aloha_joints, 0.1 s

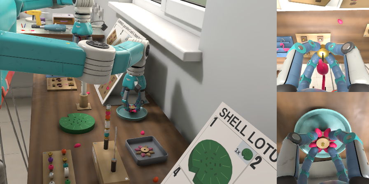R joints 85 17 -73 60 82 -85 -68, 536 -20 37, 0 0 -100, -62 79 0, 31, tips 0 -22 124, 23 0 124, 0 23 124, -23 0 124. L joints 75 69 -56 127 -83 96 32, 373 241 160, 0 0 -100, 73 -68 0, 16, tips 0 15 123, 15 0 123, 0 -15 124, -15 0 123. Torso joints 336. Base. Camera 285 -955 507, 25 88 -39, 97 -24 9
[1.313, 1.198, -0.970, 2.214, -1.453, 1.679, 0.557, 0.13, 0.000, 0.015, 0.123, 0.015, 0.000, 0.123, 0.000, -0.015, 0.124, -0.015, 0.000, 0.123, 1.487, 0.290, -1.276, 1.053, 1.436, -1.487, -1.190, 0.25, 0.000, -0.022, 0.124, 0.023, 0.000, 0.124, 0.000, 0.023, 0.124, -0.023, 0.000, 0.124, 0.336, 0.000, 0.000, 0.000]

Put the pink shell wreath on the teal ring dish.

[1.313, 1.197, -0.971, 2.212, -1.453, 1.679, 0.555, 0.01, 0.000, 0.006, 0.118, 0.006, 0.000, 0.119, 0.002, -0.001, 0.117, -0.005, 0.000, 0.119, 1.479, 0.282, -1.279, 1.037, 1.430, -1.478, -1.200, 0.13, 0.000, -0.011, 0.120, 0.009, 0.000, 0.118, 0.000, 0.009, 0.119, -0.008, 0.000, 0.119, 0.336, 0.000, 0.000, 0.000]
